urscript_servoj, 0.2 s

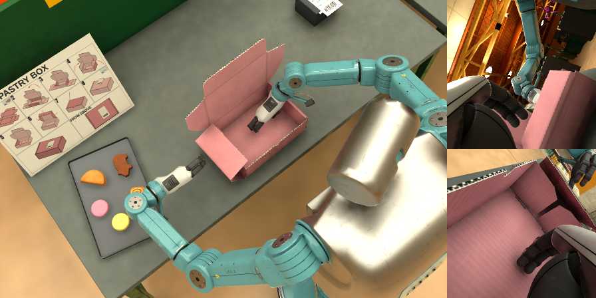R joints 67 28 -75 83 84 -53 -49, 521 -48 18, 15 1 -99, -1 100 1, 60, tips 14 8 124, 20 84 125, 5 83 125. L joints 36 33 -8 66 117 -93 -113, 511 242 100, 32 -71 -63, 28 71 -65, 49, tips 15 -15 124, 21 -79 125, 4 -79 125. Torso joints 267. Base. Camera -55 454 1527, 35 -20 -91, -61 -79 -6
servoj([1.1734, 0.4868, -1.3006, 1.4415, 1.4630, -0.9216, -0.8635]) # right
rq_move(95) # right
set_thumb([0.014, 0.008, 0.124]) # right
set_index([0.020, 0.084, 0.125]) # right
set_middle([0.005, 0.083, 0.125]) # right
servoj([0.6357, 0.5839, -0.1366, 1.1453, 2.0369, -1.6149, -1.9642]) # left
rq_move(124) # left
set_thumb([0.015, -0.015, 0.124]) # left
set_index([0.021, -0.079, 0.125]) # left
set_middle([0.004, -0.079, 0.125]) # left
set_torso([0.267])
set_base([0.000, 0.000, 0.0000])

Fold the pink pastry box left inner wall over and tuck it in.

servoj([1.1575, 0.4805, -1.3078, 1.4154, 1.4662, -0.9159, -0.8894]) # right
rq_move(101) # right
set_thumb([0.015, 0.010, 0.124]) # right
set_index([0.021, 0.083, 0.125]) # right
servoj([0.6455, 0.5137, -0.1561, 1.1058, 2.0298, -1.6110, -2.0026]) # left
rq_move(123) # left
set_middle([0.004, -0.079, 0.126]) # left
set_base([0.000, 0.000, -0.0002])
